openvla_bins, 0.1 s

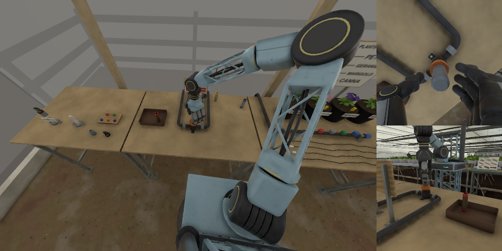R 37 -63 884, 1 61 80, 55 66 -51, 71, tips 0 -48 176, 30 46 178, 0 47 178, -30 46 178. Camera 817, 0 -59 -81

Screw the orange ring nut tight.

128 130 130 129 128 128 120 128 128 128 128 128 128 128 128 128 128 128 128
